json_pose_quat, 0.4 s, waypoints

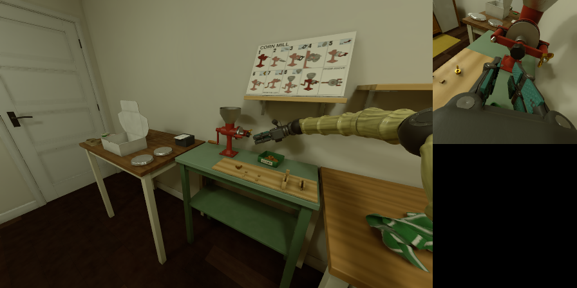R 994 -177 999, 25 87 -42, 95 -30 -5, 25. Camera 143 7 1284, 93 7 -36, 8 -100 0
{"arm": {"position": [0.994, -0.177, 0.999], "rotation": [0.335, -0.687, -0.487, -0.422], "gripper": 0.025}}

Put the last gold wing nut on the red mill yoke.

{"arm": {"position": [0.927, -0.133, 0.975], "rotation": [0.230, -0.700, -0.614, -0.283]}}
